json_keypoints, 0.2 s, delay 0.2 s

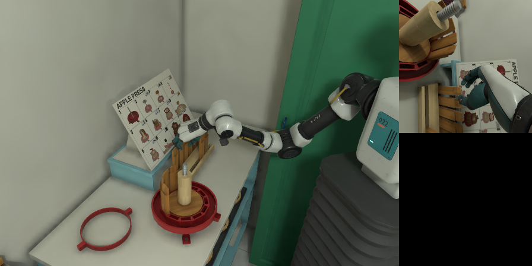R 520 -453 1043, 5 -50 -87, 100 8 1, 26, tips 15 26 124, 23 67 125, 6 67 125, -9 40 66, -21 39 60. Base. Camera 756 479 1727, -25 -80 -55, -96 28 3
{"arm": {"points": [513.9, -393.2, 1147.2, 496.8, -454.9, 1043.1, 542.8, -451.0, 1043.4], "thumb": [14.9, 26.0, 124.4], "index": [23.3, 66.8, 125.3], "middle": [6.2, 67.5, 125.3], "ring": [-9.4, 40.0, 65.6], "little": [-20.9, 38.9, 59.7]}, "base": [0.0, 0.0, 0.000]}

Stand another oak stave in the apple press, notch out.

{"arm": {"points": [509.1, -421.1, 1134.4, 475.5, -476.5, 1030.8, 520.8, -484.6, 1030.7], "thumb": [14.9, 26.1, 124.4], "middle": [6.2, 68.2, 125.3], "little": [-20.7, 39.0, 59.7]}, "base": [-0.1, 0.0, 0.000]}
